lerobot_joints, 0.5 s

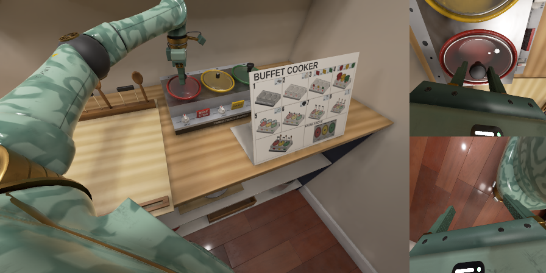R joints 30 32 -121 57 -136 23 -117, 83 -324 407, -26 0 -97, -1 100 0, 110. L joints 102 45 -83 58 128 -121 -2, 608 406 997, 0 0 -100, -84 -55 0, 44. Torso joints 277. Base. Head 30 50. Camera 158 38 1308, 56 32 -77, 50 -87 0
{"right_j1.pos": 29.6, "right_j2.pos": 32.4, "right_j3.pos": -121.4, "right_j4.pos": 56.9, "right_j5.pos": -135.8, "right_j6.pos": 22.5, "right_j7.pos": -117.4, "right_grip.pos": 100, "left_j1.pos": 102.2, "left_j2.pos": 45.1, "left_j3.pos": -83.4, "left_j4.pos": 58.3, "left_j5.pos": 128.2, "left_j6.pos": -120.6, "left_j7.pos": -2.4, "left_grip.pos": 40, "t1.pos": 277.0, "forward.pos": 0.0, "left.pos": 0.0, "turn_left.pos": 0.0, "pan.pos": 30.1, "tilt.pos": 50.0}

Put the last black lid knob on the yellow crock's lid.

{"right_j1.pos": 29.6, "right_j2.pos": 32.3, "right_j3.pos": -121.4, "right_j4.pos": 56.7, "right_j5.pos": -135.6, "right_j6.pos": 22.5, "right_j7.pos": -117.5, "right_grip.pos": 100, "left_j1.pos": 109.9, "left_j2.pos": 46.6, "left_j3.pos": -88.2, "left_j4.pos": 64.4, "left_j5.pos": 137.2, "left_j6.pos": -126.7, "left_j7.pos": 19.3, "left_grip.pos": 40, "t1.pos": 277.2, "forward.pos": 0.0, "left.pos": 0.0, "turn_left.pos": 0.0, "pan.pos": 30.0, "tilt.pos": 50.0}
